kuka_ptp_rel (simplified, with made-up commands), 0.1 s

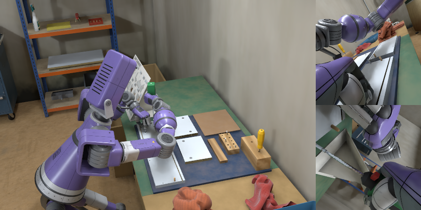R joints 106 -11 -80 77 116 -18 -133, 425 399 1023, 49 87 -7, -87 49 -2, 0, tips 15 44 120, 20 56 120, 5 48 121, -11 53 119. L joints 14 36 42 131 100 -91 -39, 329 265 879, 11 -33 -94, -52 78 -34, 0, tips 21 -44 80, 17 -48 124, 6 -44 74, -10 -40 66. Torso joints 336. Base. Camera 135 -1438 1999, 14 86 -49, 98 -20 -6

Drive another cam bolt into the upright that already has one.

L: SET_index({index_x 1.0, index_y 1.3, index_z -0.9})
